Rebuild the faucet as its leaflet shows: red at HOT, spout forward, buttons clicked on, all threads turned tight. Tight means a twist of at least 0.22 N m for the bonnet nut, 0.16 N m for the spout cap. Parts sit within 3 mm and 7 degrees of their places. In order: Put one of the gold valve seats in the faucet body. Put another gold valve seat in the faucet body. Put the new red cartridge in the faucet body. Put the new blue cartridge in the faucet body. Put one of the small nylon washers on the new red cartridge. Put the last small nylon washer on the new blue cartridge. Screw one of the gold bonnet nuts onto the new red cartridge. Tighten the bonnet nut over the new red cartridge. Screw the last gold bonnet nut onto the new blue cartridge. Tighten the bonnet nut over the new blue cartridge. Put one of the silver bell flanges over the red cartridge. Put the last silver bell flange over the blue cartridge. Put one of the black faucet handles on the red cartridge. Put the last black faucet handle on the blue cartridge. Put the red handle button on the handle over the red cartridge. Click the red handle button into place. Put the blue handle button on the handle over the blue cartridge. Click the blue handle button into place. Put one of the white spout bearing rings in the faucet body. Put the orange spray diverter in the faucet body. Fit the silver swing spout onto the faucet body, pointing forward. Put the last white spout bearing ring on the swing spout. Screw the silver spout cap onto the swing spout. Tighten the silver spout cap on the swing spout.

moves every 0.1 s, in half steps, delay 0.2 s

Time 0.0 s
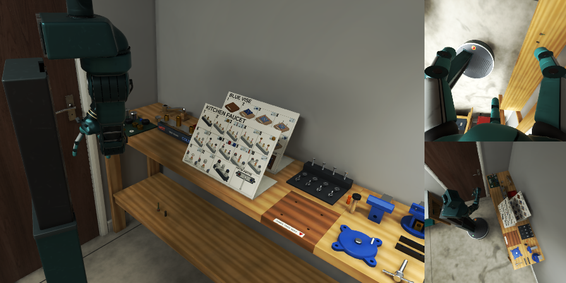C527 R380673565500600500589500546148t500416653i573542653m427542653e417636514

hold
R500494500
R500480500e500482500
R500464500e500464500
R500454500e500454500
R502456499e500456500
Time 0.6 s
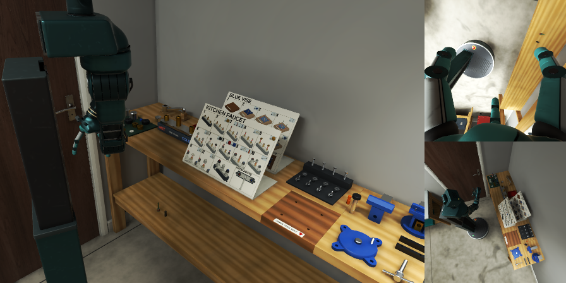C527 R380668565500600500589500546148t500416653i573542653m427542653e417632514

R500462500e501458497
R500478500e501472497
hold
hold
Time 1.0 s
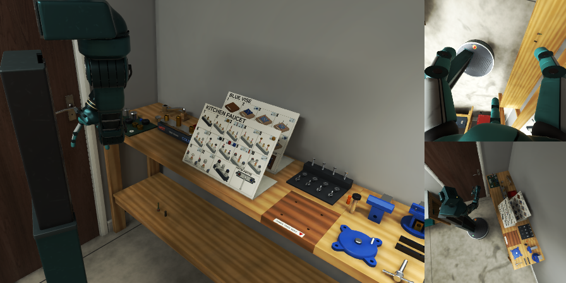C527 R380661565500600500589500546148t500416653i573542653m427542653e417624514

hold
hold
R497498499
R490498499500506500500t500506500i495497500m505497500
R478498499500512500500t500512500i490494500m510494500
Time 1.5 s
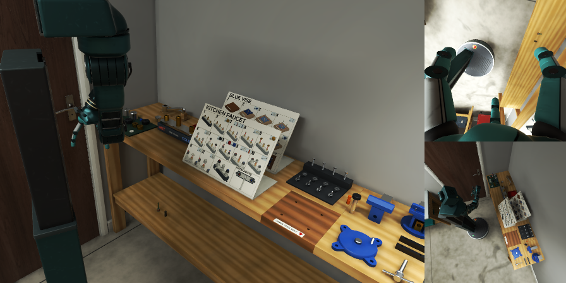C527 R380661565500600500589500546148t500416653i573542653m427542653e417624514

R462500500500522500500t500511500i490494500m510494500
R451500500500530500500t500509500i491495500m509495500
R443500500500532500500t500506500i491495500m509495500
R442500501501532502500t500505500i491495500m509495500
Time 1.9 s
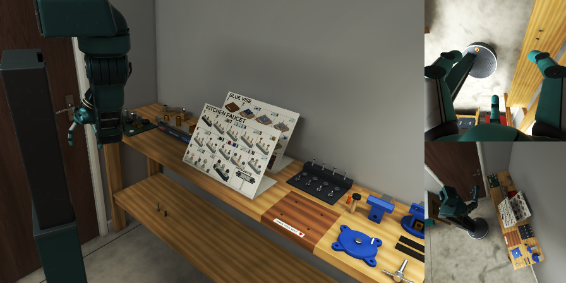C527 R373661565500600500595500533126t500428653i562536653m438536653e414623513

R442498501501534502500t500505500i491495500m509495500
R443498500500534500500t500507500i491495500m509495500
R443498500500532500500t500508500i490495500m510495500
R441500499501532502500t500508500i490494500m510494500
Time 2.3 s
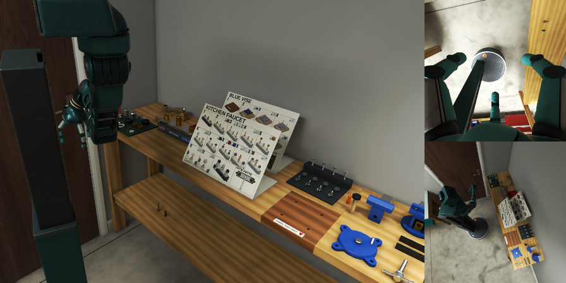C527 R361661565500600499600500509105t500436653i551530653m449529653e409623512

R442500501501534502500t500508500i490494500m510494500
R446500501503532501500t500508500i490494500m510494500
R458498500502524499500t500508500i490494500m510494500
R471498499500516500500t500508500i489494500m511494500
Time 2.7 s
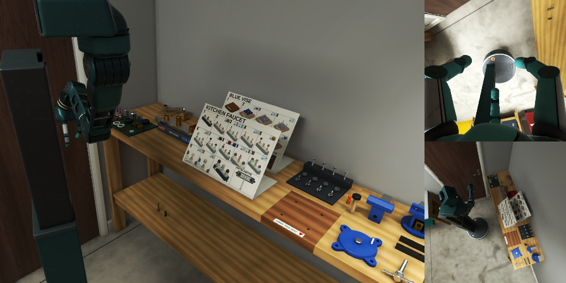C527 R349661565500600500599500485080t500446653i539523653m461523653e403621511

R486498500501508502500t500512500i489494500m511494500
R497500499501504502500t500512500i489493500m511493500
Rt500513500i489493500m511493500
Rt500513499i494497499m506497499
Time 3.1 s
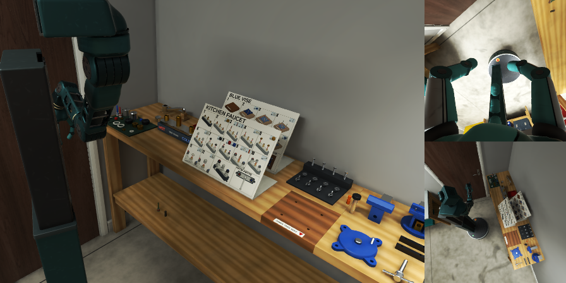C527 R344660565500600500597500477053t500459653i527516653m473516653e401620511

R500500500t500513499i494497499m506497499
Rt500513500
Rt500510496i484491493m516491493
Rt500501500i499499500m501499500
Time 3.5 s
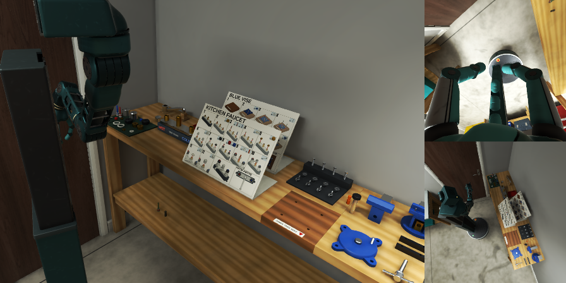C527 R345660565500600500597500477030t500474652i519511652m481511652e401620510

Rt500502500i498499500m502499500
R503500501t500515495i487493492m513493492
Rt500499501i504502502m496502502 B500500501
Rt500497502
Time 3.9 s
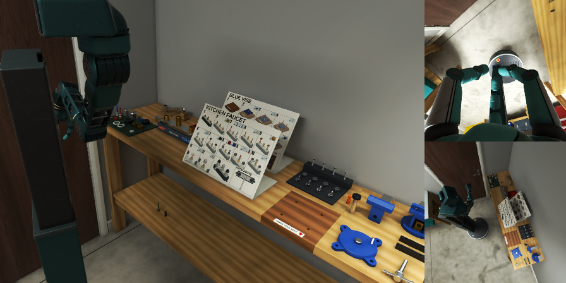C527 R345660565500600500597500477014t500482651i512507650m488507650e401620511

B500500502
R501500502t500498501 B500500503
R503500501 B500500504
R504500502500502500500 B500500504
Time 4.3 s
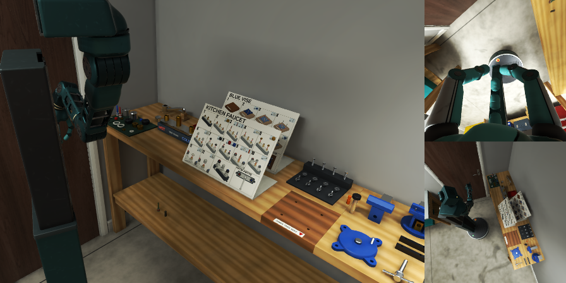C527 R344661565500600500597500477024t500479653i517510652m483510652e401620511

R507500503 B500500504
B500500504
R505498504 B500500505
R506500506500502500500 B500500505
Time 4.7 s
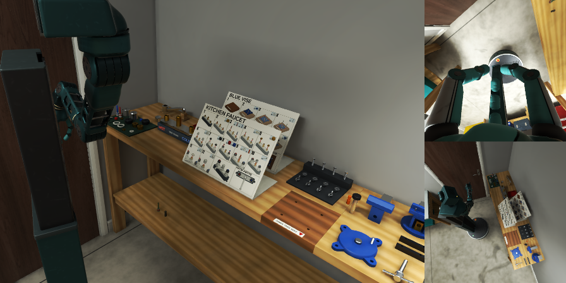C527 R344661565500600500597500477025t500479652i518510653m482510653e401620510

R508500505 B500500506
R509500504500502500500 B500500506
R509498504500502500500 B500500507
R508500507500504500500 B500500507
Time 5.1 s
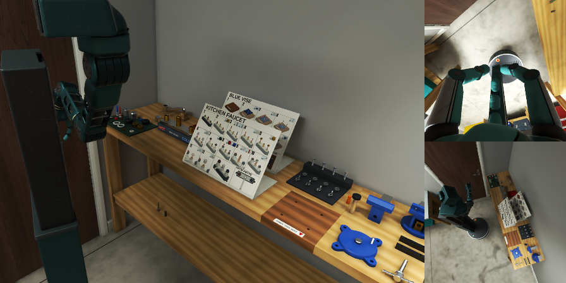C527 R344661565500600500598500478025t500479652i518510653m482510653e401620511

R508500507 B500500508
R511500508500502500500 B500500508
R511500508500502500500 B500500508
R514500508500504500500 B500500509
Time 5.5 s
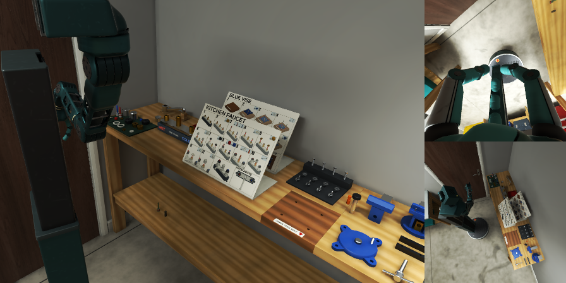C527 R343660564500600500598500478025t500479652i518510653m482510653e400621511

R514500509500504500500 B500500510
R513500507500504500500 B500500510
R513500507500504500500 B500500510
R514500511500504500500 B500500510
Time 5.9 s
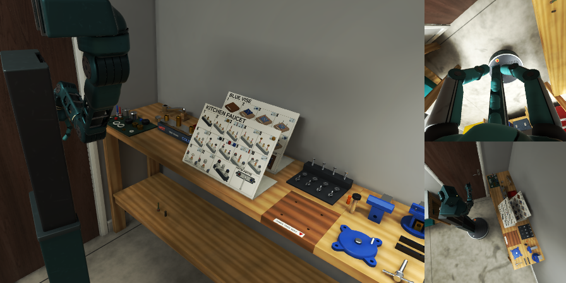C527 R343661564500600500598500478025t500479652i518510653m482510653e400621511

R517500512500504500500 B500500511
R516500510500504500500 B500500512
R516500510500504500500 B500500513
R516500510500504500500 B500500513
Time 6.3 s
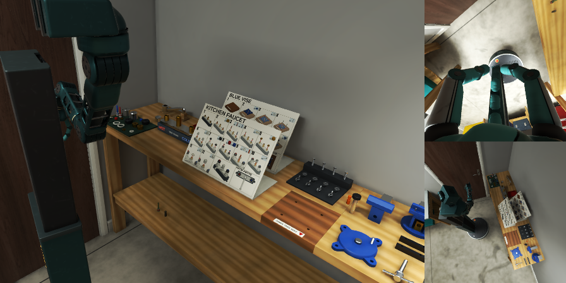C527 R343661564499600500598501478025t500479652i518510653m482510653e400621511

R518500511500504500500 B500500513
R519500513500506500500 B500500513
R519500513499506498500 B500500513
R521498513501506497500 B500500514
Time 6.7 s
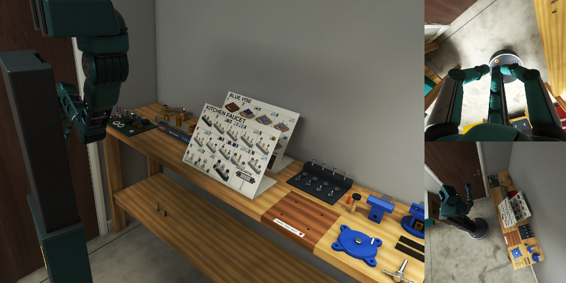C527 R343661564499600500598501479025t500479652i518510653m482510653e400622511

R521498513502506499500 B500500515
R520500513500506500500 B500500515
R520500514500506500500 B500500515
R523500515500506500500 B500500515
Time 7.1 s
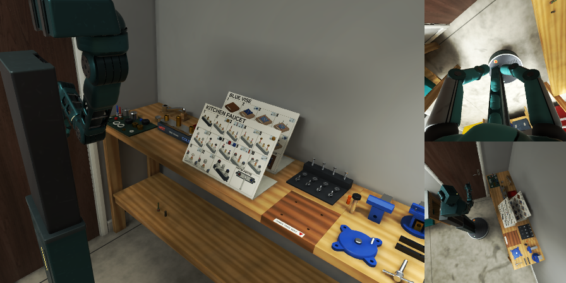C527 R342660564500600500598500479025t500479652i518510653m482510653e400622511

R523500515500506500500 B500500516
R522500515500506500500 B500500517
R522500516500506500500 B500500517
R524500515500506500500 B500500517
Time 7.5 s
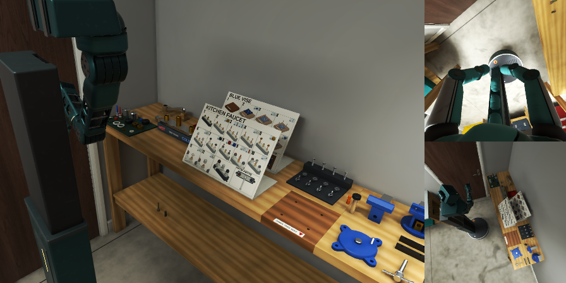C527 R342660564500600500598500479025t500479652i518510653m482510653e399623511

R526500517500506500500 B500500518
R526500517500506500500 B500500518
R526500518500508500500 B500500518
R527500517500508500500 B500500518
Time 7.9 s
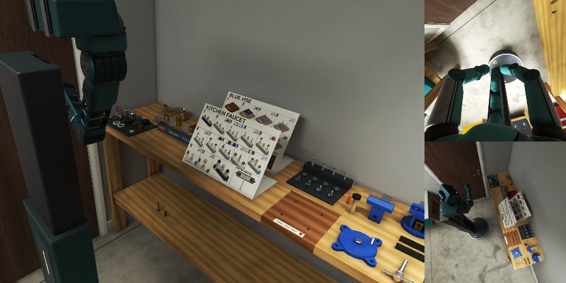C527 R342660563500600500598500480025t500479652i518510653m482510653e399623511

R527500518500508500500 B500500519
R527498518500508500500 B500500520
R527498519500508500500 B500500520
R529500521500508500500 B500500520
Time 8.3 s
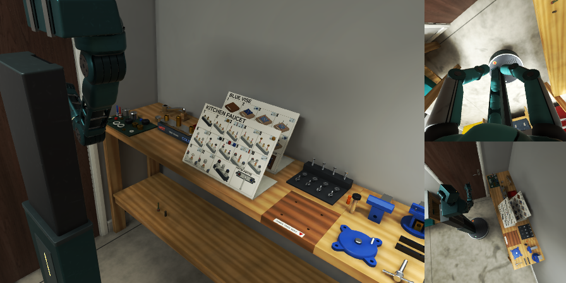C527 R342660563500600500598500479025t500479652i518510653m482510653e399624511

R530502521500508500500 B500500520
R530500521500508498500 B500500521
R530500520500506498500 B500500521
R531500520502508500500 B500500521
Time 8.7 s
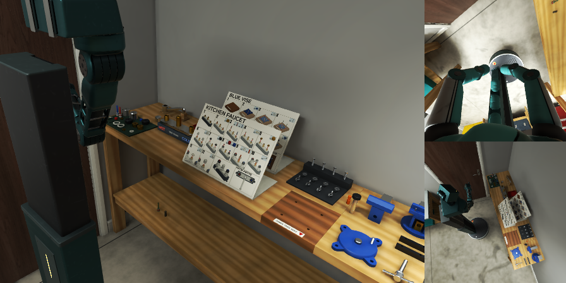C527 R342661563500600500598500479025t500479652i518510653m482510653e398624511

R531500520502508500500 B500500521
R533500520500508500500 B500500522
R532498521500508500500 B500500522
R532500521500510500500 B500500522
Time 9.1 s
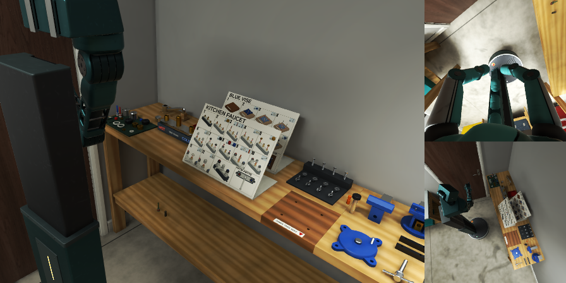C527 R342660563500600500598500480025t500479652i518510653m482510653e398625511

R532500522500510500500 B500500523
R533500522500508500500 B500500523
R533500523500508500500 B500500523
R534500523500510500500 B500500523
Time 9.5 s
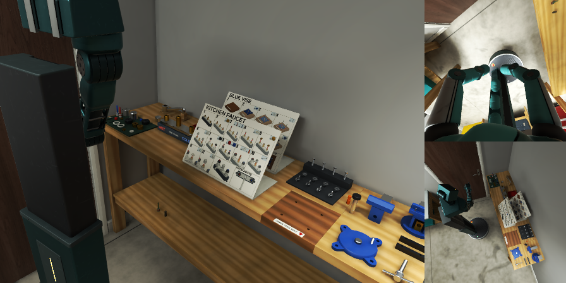C527 R341660563500600500598500480025t500479652i518510653m482510653e398626511

R534500522500510500500 B500500524
R536500523500510498500 B500500524
R535500523500510498500 B500500524
R535500524500510500500 B500500524
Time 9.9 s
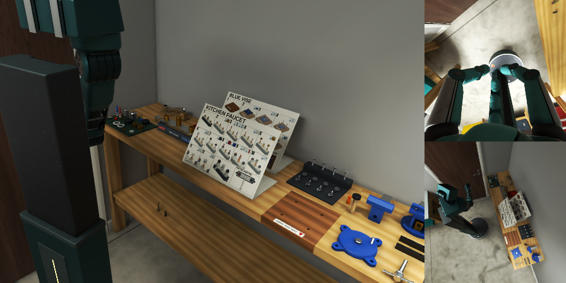C527 R341660563500600500598500480025t500479652i518510653m482510653e397626511

R534500525500510500500 B500500524
R536500525500508500500 B500500525
R535500526500508500500 B500500525
R537500525500510500500 B500500525
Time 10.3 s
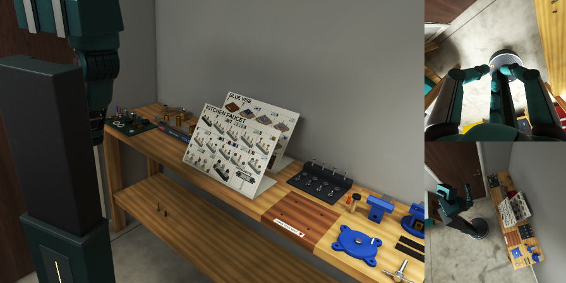C527 R341661563500600500598500480025t500479652i518510653m482510653e397627511

R537500524500510500500 B500500525
R537500524500510500500 B500500525
R536500525500510500500 B500500525
R538500524500510498500 B500500525
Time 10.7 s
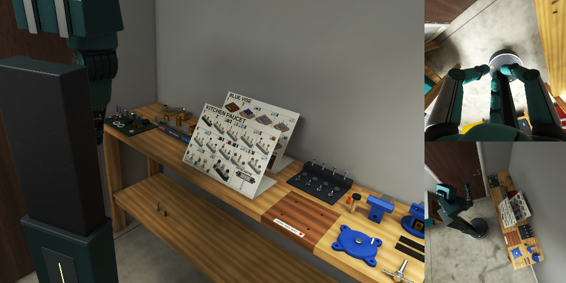C527 R341661563499600500598500480025t500479652i518510653m482510653e396628511

R538500525500510498500 B500500526
R537498525500510500500 B500500526
R537498526500510500500 B500500526
R539500525500512500500 B500500526
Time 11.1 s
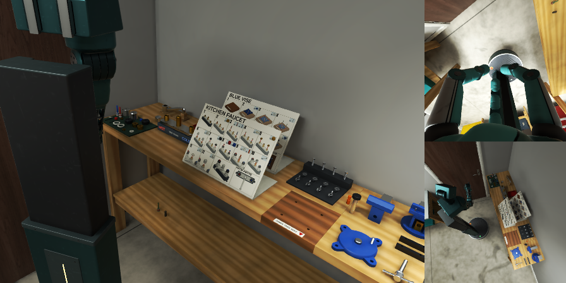C527 R341660563500600500598500480025t500479652i518510653m482510653e396628511

R540500527500512500500 B500500526
R539500528500510500500 B500500526
R538500526500510500500 B500500526
R538500525501510498500 B500500526
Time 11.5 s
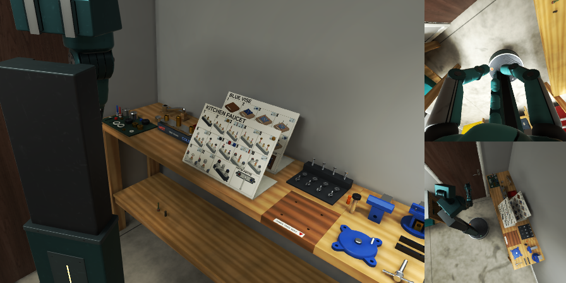C527 R341660563500600499598500480025t500479652i518510653m482510653e395629511

R539500526501510498500 B500500527
R539500527500510500500 B500500527
R539500526500512500500 B500500527
R540500527500512500500 B500500526
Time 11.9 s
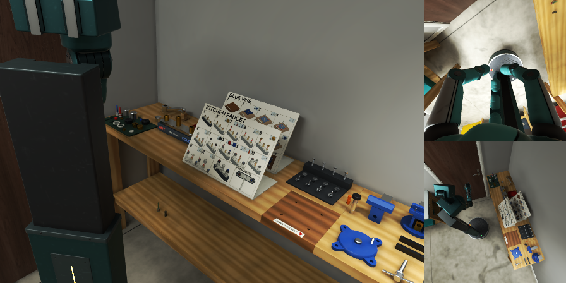C527 R341660563500600500598500480025t500479652i518510653m482510653e394629511

R541500526500510500500 B500500526
R540500527500510500500 B500500526
R538500527501510498500 B500500527
R538500526501510498500 B500500527
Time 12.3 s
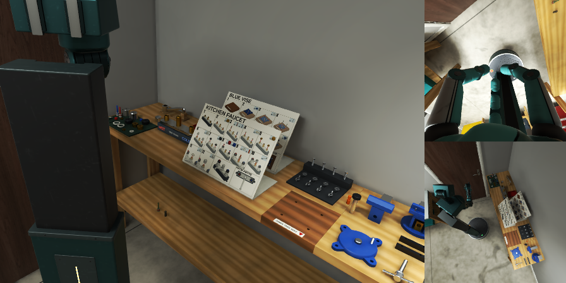C527 R342660563500600499598500480025t500479652i518510653m482510653e394629510

R538500527502512501500 B500500527
R540500527500512500500 B500500526
R540500526500510500500 B500500526
R540500527500510500500 B500500526
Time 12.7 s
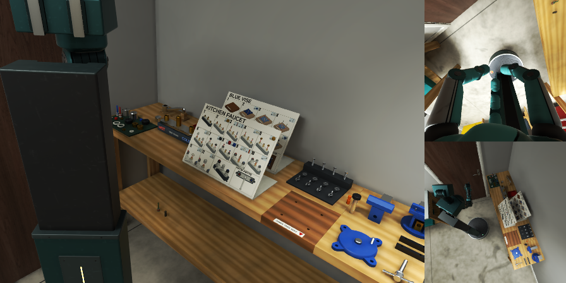C527 R341661563500600500598500479025t500479652i518510653m482510653e393630510

R539500527500510500500 B500500527
R538500525501510498500 B500500527
R538500526501512498500 B500500527
R539500525500512500500 B500500526
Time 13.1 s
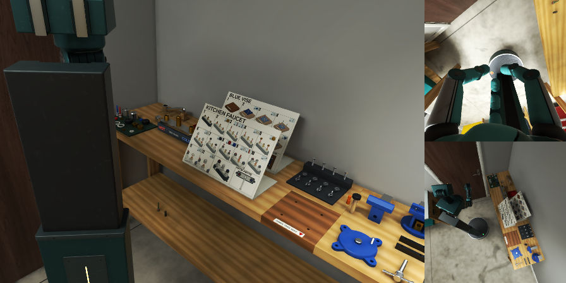C527 R342660563500600500598500480025t500479652i518510653m482510653e392630510

R540498527500510500500 B500500526
R540500527500510500500 B500500526
R540500527500510500500 B500500526
R538500527500510500500 B500500526
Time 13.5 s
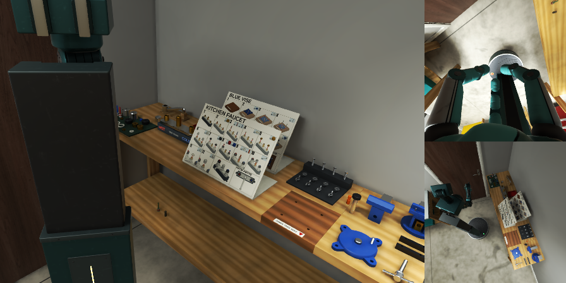C527 R342660563500600500598500480025t500479652i518510653m482510653e392630509

R539500526501510499500 B500500526
R540500525501512499500 B500500525
R539500526500512500500 B500500525
R537500525500510500500 B500500525
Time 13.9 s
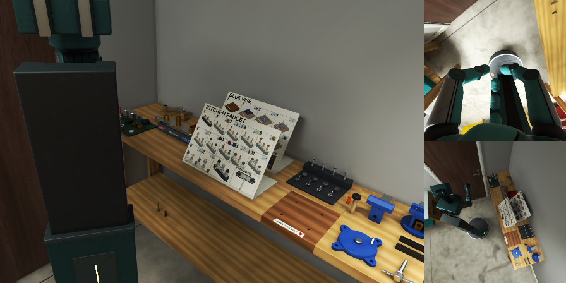C527 R342660563500600500598500479025t500479652i518510653m482510653e391631509

R537500526500510500500 B500500526
R537500524500510500500 B500500525
R536500525500510500500 B500500525
R537500524500510497500 B500500525
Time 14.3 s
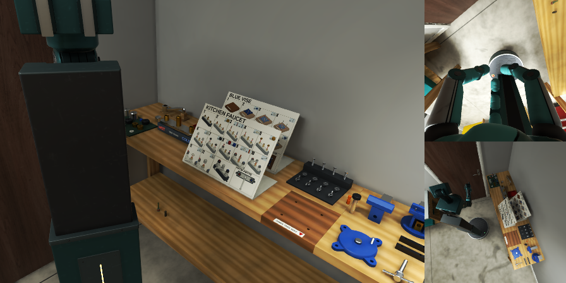C527 R342660564499600500598501479025t500479652i518510653m482510653e390631508

R538500523500510497500 B500500525
R538500524500510500500 B500500524
R537500525500510500500 B500500524
R536500524500510500500 B500500524
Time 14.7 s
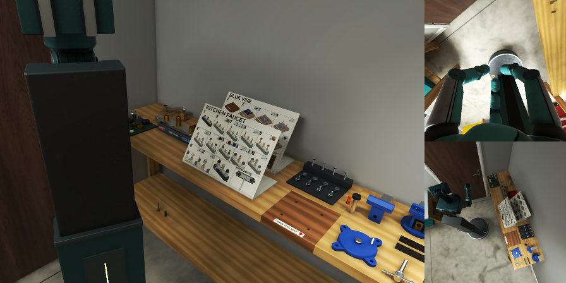C527 R342660563500600500598500479025t500479652i518510653m482510653e389631508

R535500524500510500500 B500500524
R535500525500510500500 B500500523
R535500523500510500500 B500500523
R535500524500510500500 B500500523
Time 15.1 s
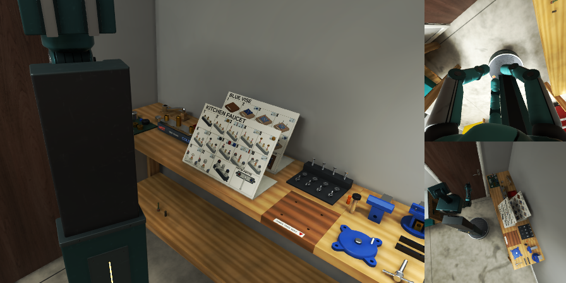C527 R343661564500600500598500479025t500479652i518510653m482510653e389631508

R533500522502508499500 B500500523
R533500523502508499500 B500500523
R534500523500510500500 B500500523
R536500522500510500500 B500500522
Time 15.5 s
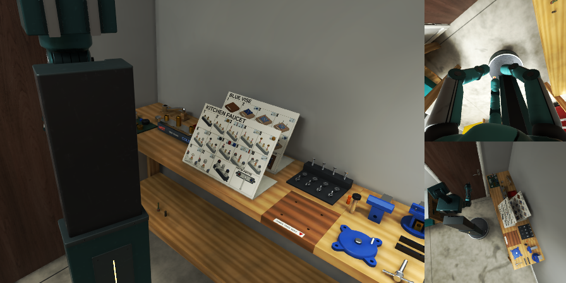C527 R343660564500600500598500479025t500479652i518510653m482510653e388631507

R535500523500510500500 B500500522
R534500522499508498500 B500500521
R531500521499508498500 B500500521
R531500522500508500500 B500500521
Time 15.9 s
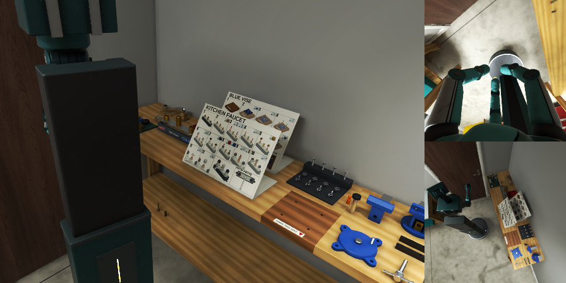C527 R343661564500600500598500478025t500479652i518510653m482510653e388631507

R531500522500510500500 B500500521
R531498520500508500500 B500500520
R531498521502508499500 B500500520
R531500521502508499500 B500500520
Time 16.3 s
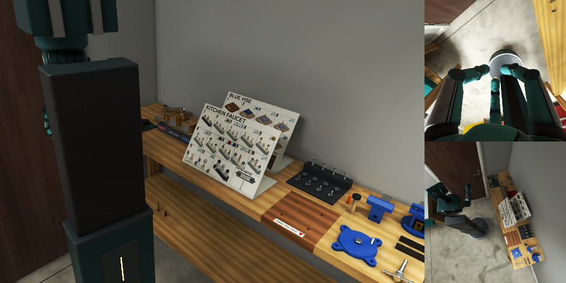C527 R343660564500600499598500478025t500479652i518510653m482510653e387631507

R529500518500508500500 B500500520
R529500518500508500500 B500500519
R529500520500508500500 B500500518
R529500521500508500500 B500500518
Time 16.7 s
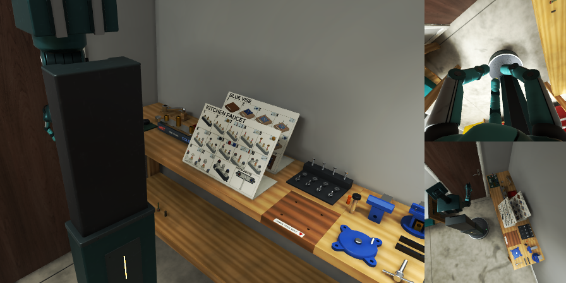C527 R343660564500600500598500478025t500479652i518510653m482510653e386631506

R528500519500508500500 B500500518
R527500516500508500500 B500500518
R527500516500508500500 B500500517
R526500516500506500500 B500500517
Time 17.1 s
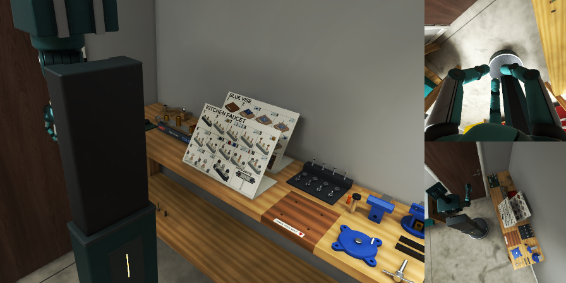C527 R344660565499600500597501477025t500479652i518510653m482510653e386630506

R526500517500506498500 B500500517
R526500517500506498500 B500500516
R526500517500508500500 B500500516
R523500516500508500500 B500500515
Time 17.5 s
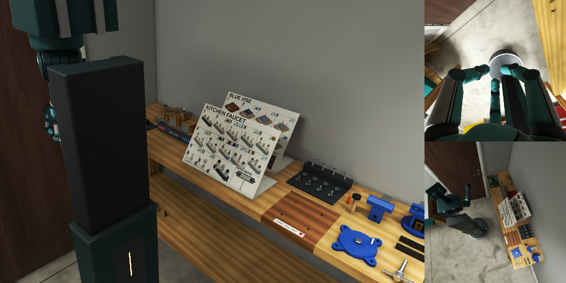C527 R344661565500600500597500477025t500479652i518510653m482510653e385630506

R523500514502506500500 B500500515
R523500515502506500500 B500500515
R524500515500506500500 B500500515
R524500515500506500500 B500500514
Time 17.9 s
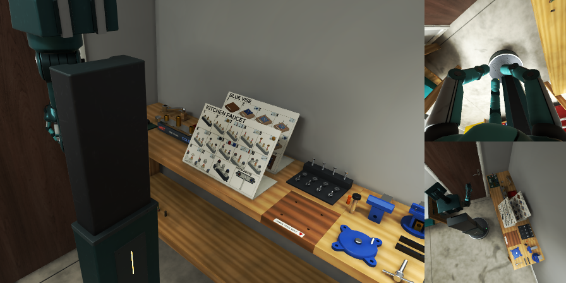C527 R344661565500600500597500477025t500479652i518510653m482510653e385630505

R522500513500506500500 B500500513
R520500514500506500500 B500500513
R519500512500506500500 B500500512
R519500512 B500500512
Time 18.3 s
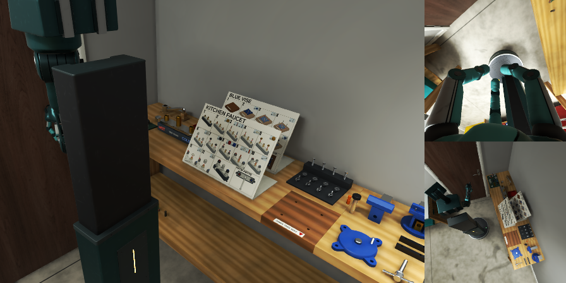C527 R345661565500600500597500476025t500479652i518510653m482510653e385630505

R519500512500504498500 B500500512
R519500513500506498500 B500500511
R519500511500506500500 B500500511
R517500509500504500500 B500500510
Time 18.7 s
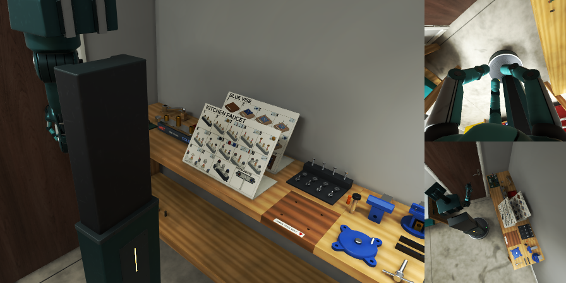C527 R345660566500600500597500476025t500479652i518510653m482510653e385630506

R514500509500504500500 B500500510
R517500511500504500500 B500500509
R516498511500504500500 B500500509
R514498510500504500500 B500500509
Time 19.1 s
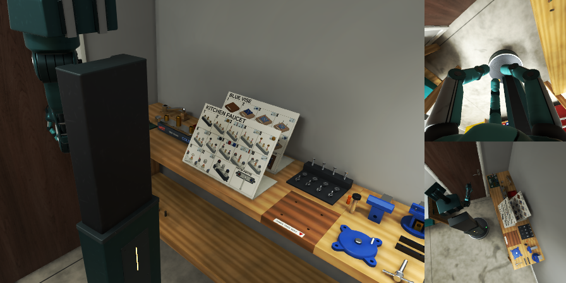C527 R346661566500600500597500476025t500479652i518510653m482510653e385630505

R512500508500504500500 B500500508
R512500508 B500500508
R512500508500502500500 B500500507
R512500508500504500500 B500500507
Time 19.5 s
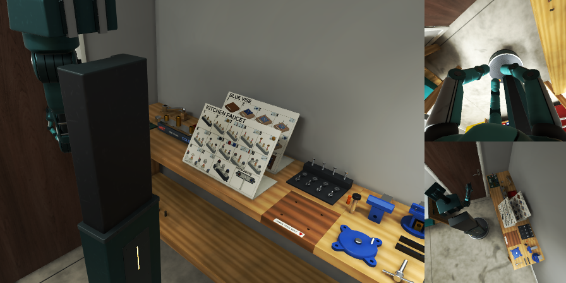C527 R346660566500600500597500476025t500479652i518510653m482510653e385629505

R512500508 B500500506
R510500506500504500500 B500500506
R508500506 B500500505
R508500504 B500500505
